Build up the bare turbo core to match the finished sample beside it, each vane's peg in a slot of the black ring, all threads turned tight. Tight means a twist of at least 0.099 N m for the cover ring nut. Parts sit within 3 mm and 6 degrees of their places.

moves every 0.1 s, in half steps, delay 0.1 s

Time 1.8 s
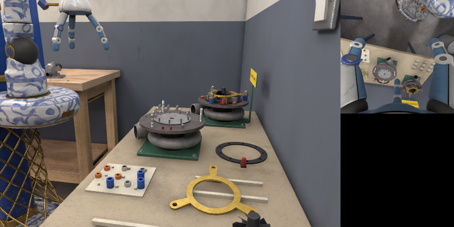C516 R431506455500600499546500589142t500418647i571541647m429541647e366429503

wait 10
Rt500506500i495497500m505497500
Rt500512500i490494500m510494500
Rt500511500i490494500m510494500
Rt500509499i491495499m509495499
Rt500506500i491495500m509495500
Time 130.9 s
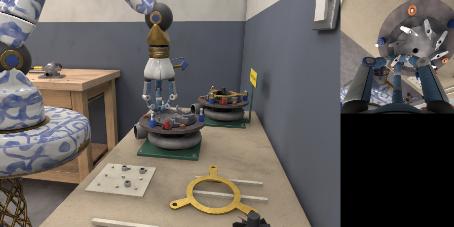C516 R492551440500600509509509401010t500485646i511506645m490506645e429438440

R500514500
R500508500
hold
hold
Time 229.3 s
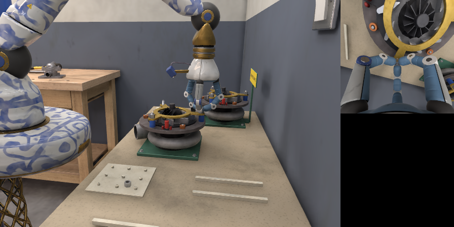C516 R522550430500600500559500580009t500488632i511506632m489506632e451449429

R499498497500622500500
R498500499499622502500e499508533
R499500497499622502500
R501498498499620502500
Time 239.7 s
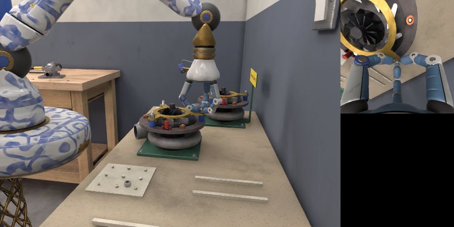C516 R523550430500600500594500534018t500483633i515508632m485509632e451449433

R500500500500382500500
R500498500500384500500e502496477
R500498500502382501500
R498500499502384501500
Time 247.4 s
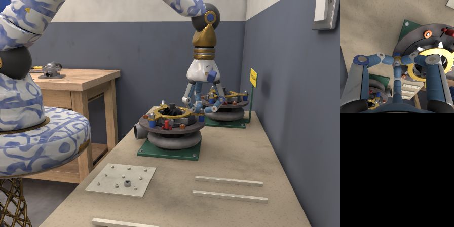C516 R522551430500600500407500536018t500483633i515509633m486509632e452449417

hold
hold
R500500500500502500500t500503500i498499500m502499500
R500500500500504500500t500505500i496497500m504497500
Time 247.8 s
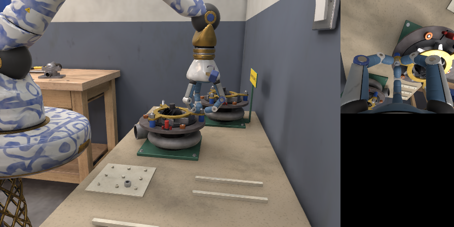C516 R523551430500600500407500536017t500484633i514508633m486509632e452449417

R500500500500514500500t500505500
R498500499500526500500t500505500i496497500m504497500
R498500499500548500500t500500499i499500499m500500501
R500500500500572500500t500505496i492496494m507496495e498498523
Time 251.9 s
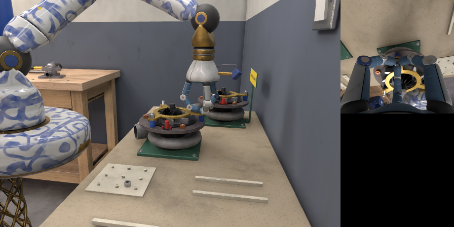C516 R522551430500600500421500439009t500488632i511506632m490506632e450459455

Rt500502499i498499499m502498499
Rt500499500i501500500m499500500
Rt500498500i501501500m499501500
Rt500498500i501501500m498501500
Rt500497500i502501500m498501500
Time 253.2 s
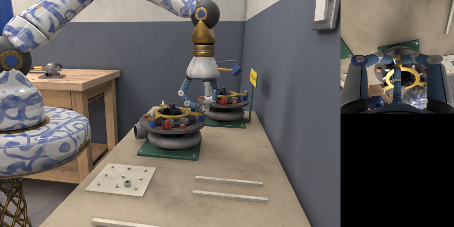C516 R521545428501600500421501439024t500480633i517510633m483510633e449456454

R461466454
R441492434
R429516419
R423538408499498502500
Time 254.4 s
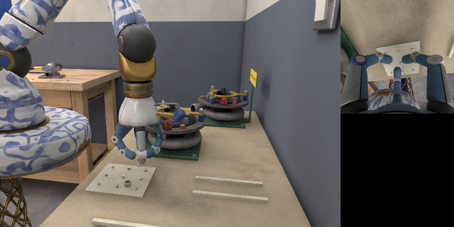C516 R479570380500600501422501437025t500480633i517510633m483511633e450448429

R473526469
R486512484
hold
hold
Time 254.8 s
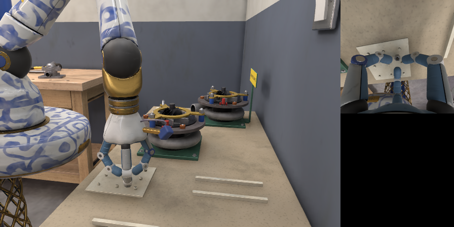C516 R477572377500600501422500437025t500480633i517510633m483510633e452449425

hold
hold
R500510500
R500522500
R498526499
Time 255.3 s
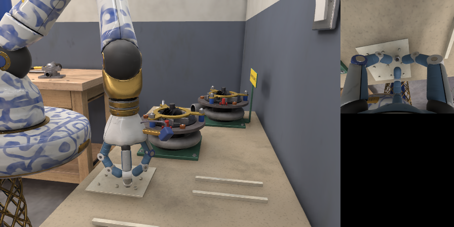C516 R477575377500600500422500437025t500480633i517510633m483510633e453450424

R498520499
R498512499
R499504502
hold
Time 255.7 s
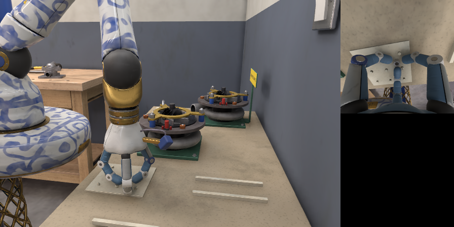C516 R476577377500600500422500437025t500480633i517510633m483510633e455451423

hold
Rt500503500i497499500m502498500
Rt500506500i496498500m504497500
Ri496498500
Rt500505500i496497500m504497500
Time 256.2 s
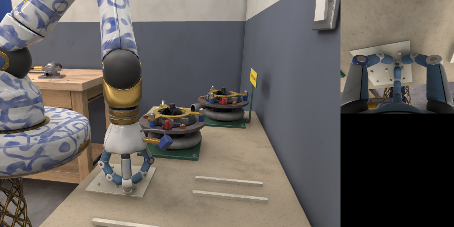C516 R476577377500600500422500437018t500484633i515508633m485509633e455451423

Rt500504500i496497500m504498500
Rt500504500i496498500m504498500
Rt500500499i499500499m501500499
Rt500503497i495497496m505497496
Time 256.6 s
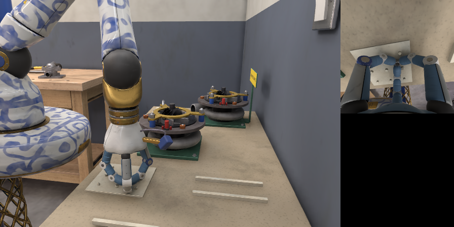C516 R476577377500600500422500437011t500488633i512507633m488507633e455451423

Rt500506495i490494492m510495492
Rt500509494i488493491m512493491
R500498500
R500492500
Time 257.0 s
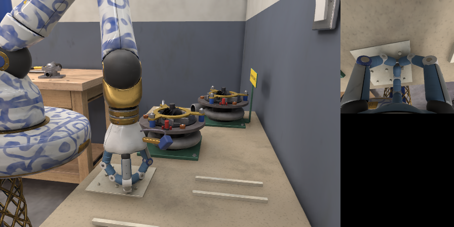C516 R476577377500600500422500437008t500489632i510506632m489506632e455451423

R500482500500498500500
R501458504500486500500
R503436510500468500500
R504432518500434500500
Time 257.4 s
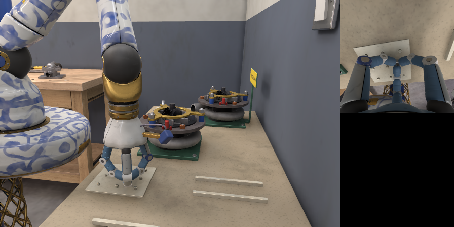C516 R477569378500600500429500429008t500489632i510506632m489506632e449446425

R505440527500402500500
R507448532500386500500
R510454538500384500500
R510458542500384500500
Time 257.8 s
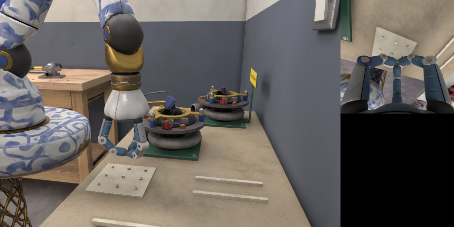C516 R478558384500600500497500400008t500489632i510506632m489506632e435438424

R511462546500384500500
R510466548502384501500
R512470549501384503500e467488499
R514472550500386500500e472490501
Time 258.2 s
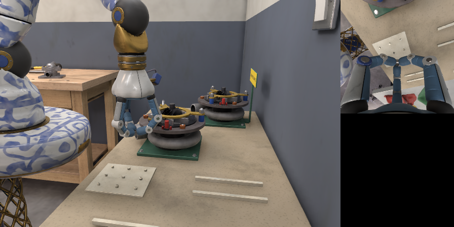C516 R480550394500600500572500431008t500489632i510506632m489506632e426434422

R513474553500384500500
R512476555502382501500
R512480555502384501500
R512482555502384501500
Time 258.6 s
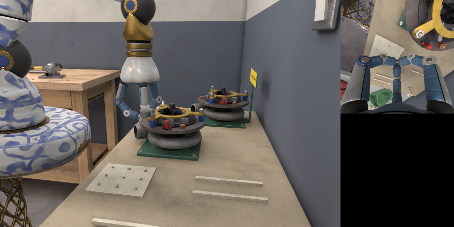C516 R483546405500600499600500508008t500489632i510506632m489506632e421432422

R513484553502384501500
R514486556502384501500
R513488558502384501500
R514488556501384498500
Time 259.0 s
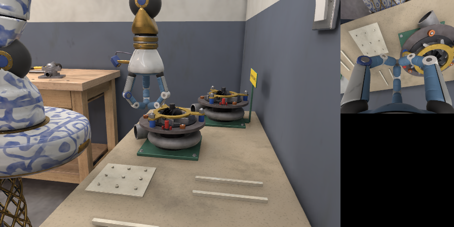C516 R486543417500600499561501579008t500489632i510506632m489506632e420432422

R514490556503384499500
R513492558502384501500
R513494558502384501500t500507495i490492491m511495492
R513496558501384498500
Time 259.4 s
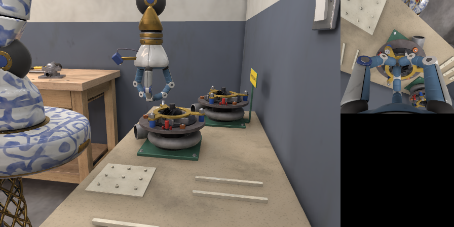C516 R489541428500600499492501600008t500489632i510506632m489506632e422432423

R514496556501384498500
R513500558502384501500e515506516
R515502559502384501500
R514508562502386501500
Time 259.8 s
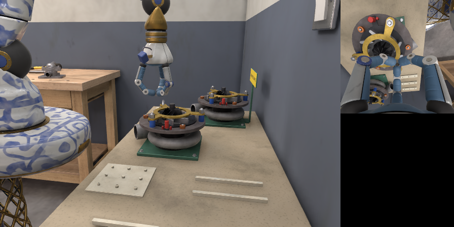C516 R492541441500600500415500552008t500488632i510506632m489506631e425434426

R514512560503394499500
R513522552501426498500
R509526539501462498500
R504520523500486500500
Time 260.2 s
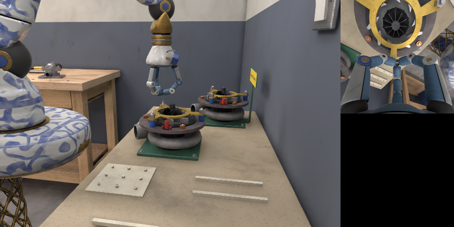C516 R494544451500600500400500502008t500488632i511506632m489506631e431436429

hold
hold
R498498499503502499500
hold
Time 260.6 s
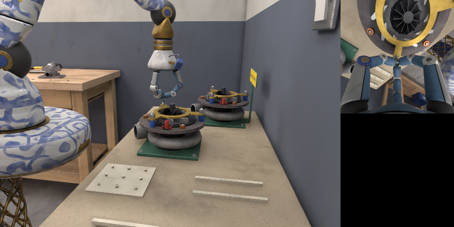C516 R495546453500600500400500499008t500488632i511506632m489506631e432437429

hold
R502504501
R504508501
R504508501
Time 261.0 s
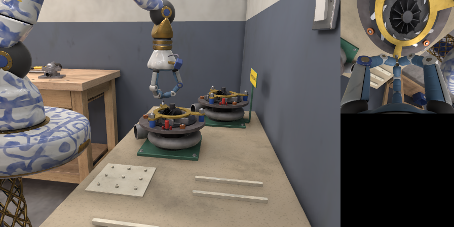C516 R495546453501600501400501499008t500488632i511506632m489506631e432437429

R502506501
R500508500
R498512499
R500512500
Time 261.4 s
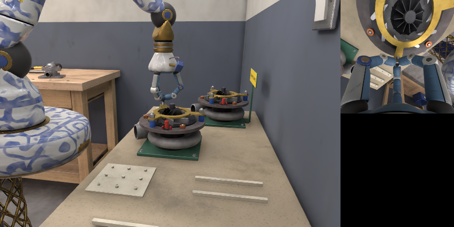C516 R495548453500600501400500499008t500488632i511506632m489506631e433438430

R500512500
hold
hold
R500500500
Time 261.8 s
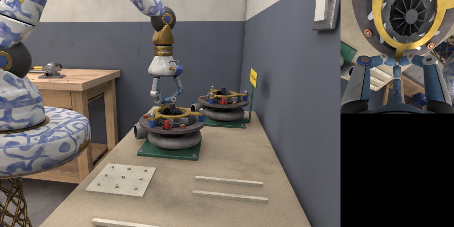C516 R495550453500600501400500499008t500488632i511505631m489506631e434438430

hold
R500500500500504500500t500507496i490493492m511495493
R500502500500528500500t500506496i491494493m509496494
R500502500500556500500t500505497i492494494m508496495
R500502500499588502500
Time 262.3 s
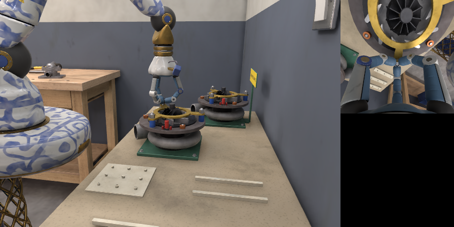C516 R495550453501600501403500525008t500488632i511505632m489506631e434438431

R500502500497610501500i493495495e493502525
R500502500498620499500t500504498m507497496
R500502500498622499500i494496496
R501502498500624500500
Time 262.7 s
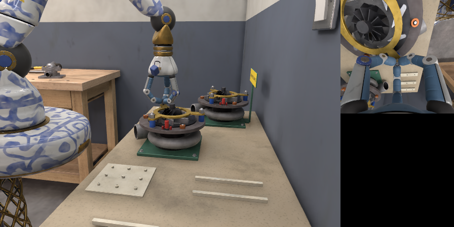C516 R495550453501600500455501589009t500488632i511505632m489506631e432438435

R501502498500624500500
R500502500500624500500m506497497e494504528
R500502500500626500500
R500502500499624502500
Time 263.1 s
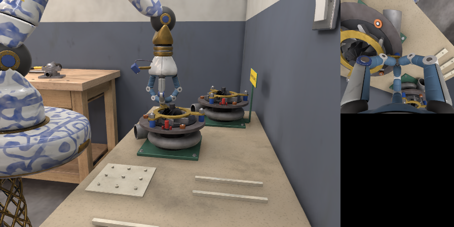C516 R495550453501600500530500595009t500488632i511505632m489506632e431439440

R501502498499624502500
R501502498500622500500
R501502498498624499500e491508531
R501502498500624500500
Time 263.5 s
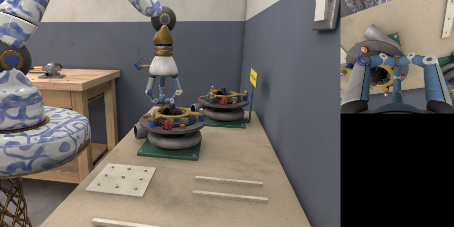C516 R495550453500600500596500527009t500488632i511505632m489506632e430440445

R500504500500624500500
R501504498500624500500
R501502498499624502500e493514538
R501502498499624502500
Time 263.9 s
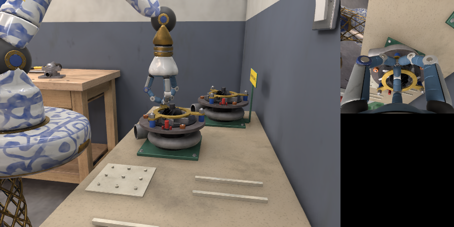C516 R495550453499600500582501443009t500488632i511505632m489506632e428442451

R501502498497624501500
R501502498498624499500
R501504498500624500500
R501504498500622500500e491522543
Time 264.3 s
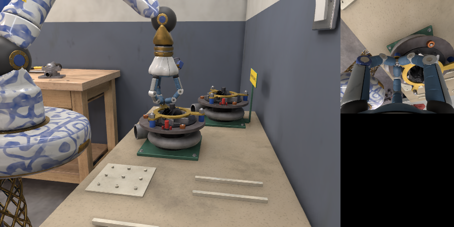C516 R495550453500600501510501400009t500488632i511505632m489506632e426445458

R501502498499624502500
R500502500497624501500
R501502498498616499500
R501502498500576500500
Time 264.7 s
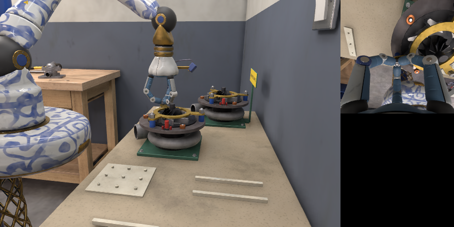C516 R495550453500600500434500425009t500488632i511505632m489506632e424450467

hold
R501502498500506500500i493497496m505496496
hold
hold
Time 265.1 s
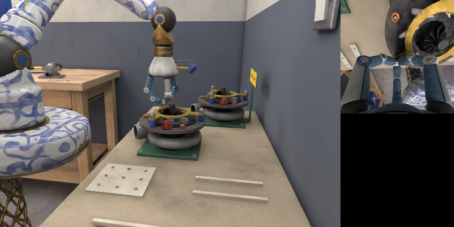C516 R495550453500600501429501430009t500488632i511505632m489505632e424451468

R501500498500496500500t500503498i495498497m504498497
R500498500500488500500t500501499i499499499m502499499e499500502
R500498500500464500500t500499500i501500500m500501500
R500498500500436500500t500499500i501500500m499501500
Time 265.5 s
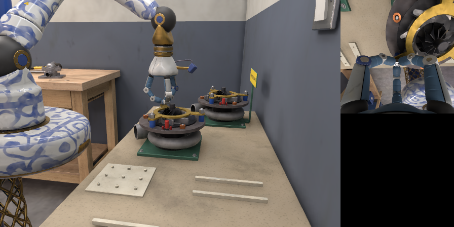C516 R495550453500600500438500422010t500487632i511506632m488505632e424450468

R501500498500410500500t500498500i502500500m499501500
R501500498500394500500t500498500i502501500m498501500
R500500500500386500500t500498500
R498498499502382501500e507482462
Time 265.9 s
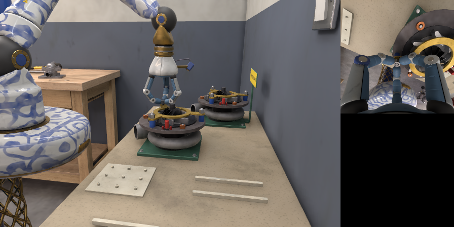C516 R495550453500600500515500401016t500484632i514507632m486507632e426445460

R500498500502382501500m500501500
R500500500503384499500i501501500m500501500
R500500500501384498500
R498500499500386500500t500499500m499501500
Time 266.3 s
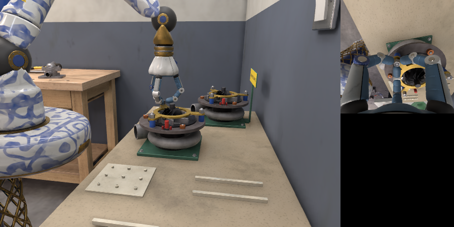C516 R495550453500600500577500437017t500484632i514508632m486508632e427442452

R500498500500384500500
R500498500502384501500e509492476
R500500500502384501500
R500500500500384500500
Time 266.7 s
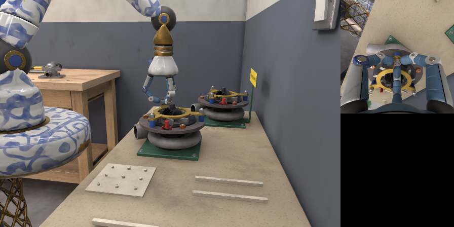C516 R495550453500600500597500524018t500483632i515508632m485508632e429440446

R501500498500384500500
R500500500500382500500
R500500500502384501500
R500498500502384501500e505496481
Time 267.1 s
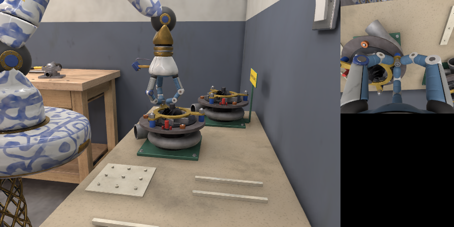C516 R495550453500600500556500583018t500483632i515508632m485508632e431439441

R501498498500384500500
R500500500500384500500
R500500500500384500500
R500500500502384501500
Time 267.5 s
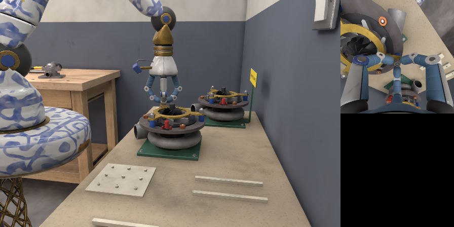C516 R495550453500600499476501597018t500483632i515508632m485508632e432439437

R500500500502384501500
R500500500503384499500e504498484
R500498500501382498500
R498498499500390500500
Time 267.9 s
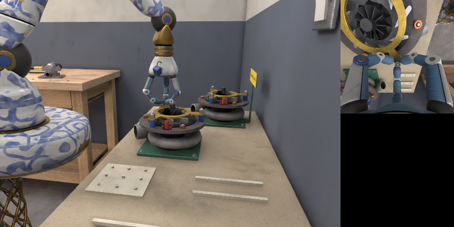C516 R495550454501600500408501538018t500483632i515508632m485508632e433438433

R500500500500430500500
R500500500500472500500
hold
hold
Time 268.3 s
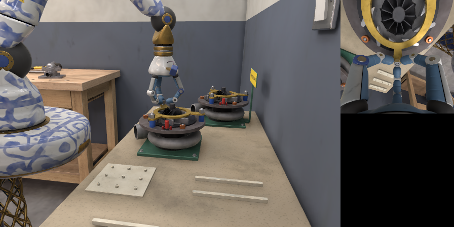C516 R495550453500600500402500517018t500483632i515508632m485508632e434438431

Rt500503500i498499500m502499500
R500498500500506500500t500505500i496498500m504498500
R500498500500518500500
R500500500500536500500t500504500i496498500m504498500
R498500499500570500500t500499500i499500500m501500500
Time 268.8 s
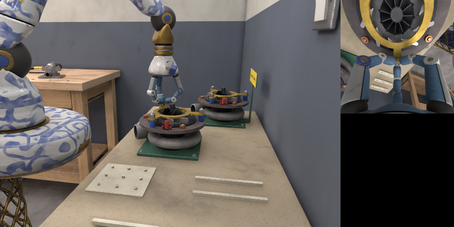C516 R495550453500600500403500526011t500487633i512506633m488507633e433438432

R498500499500602500500t500501499i497499498m503498498
R500500500500618500500t500504497i494497496m505496496
R500502500500620500500t500506496i493497495m507496495e493502525
R500500500500620500500t500505497m506496495
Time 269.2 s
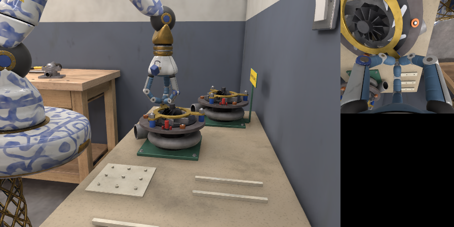C516 R495550453501600500453500588009t500488632i511506632m489507632e432438435

R500500500500622500500
R500500500499622502500
R500500500499622502500
R500500500498620499500e492506527
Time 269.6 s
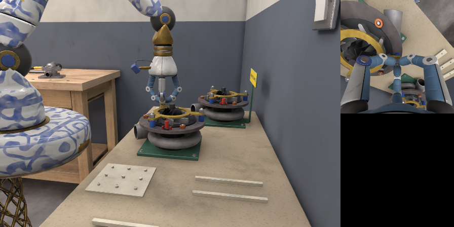C516 R495550453500600500528500596009t500488632i510506632m489506632e431439440

R500498500498620499500
R500498500500620500500
R501500498500622500500
R501500498500622500500e491508531
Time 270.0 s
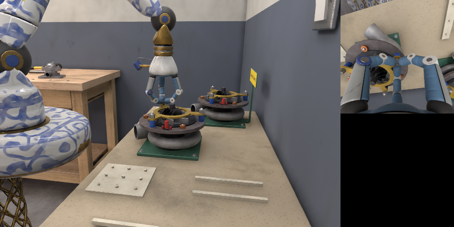C516 R495550453500600500591500541009t500488632i511506632m489506632e429440445

R501500498499620502500
R499500497499620502500
R499500497498622499500
R498500499498622499500
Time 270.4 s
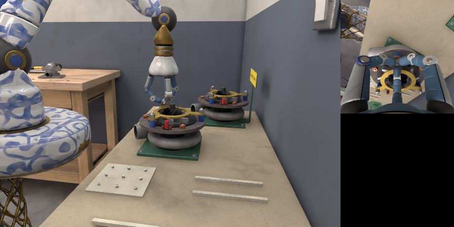C516 R495550453499600500585500447009t500488632i511506632m489506631e428442451

R498500499500620500500e491514537
R499500497500620500500
R499500497500622500500
R499500497499620502500
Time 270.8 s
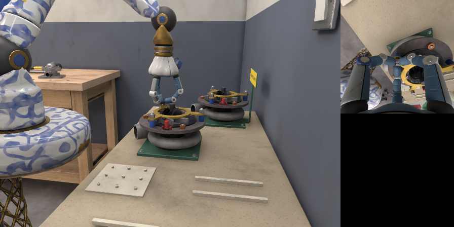C516 R495550453500600500526500403009t500488632i511506632m489506631e426445458

R498500499499622502500e490526545
R498500499497620501500
R498500499498612499500
R498500499500572500500i494496496m505497497
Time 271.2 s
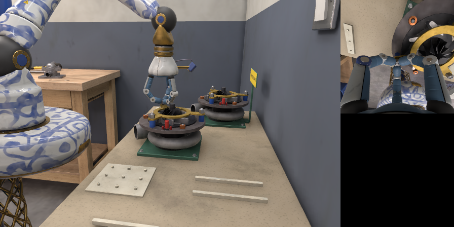C516 R495550453500600500443500418009t500488632i511506632m489506631e424450467

R500500500500530500500
hold
hold
R498498499500494500500t500503498i496497497m504498498
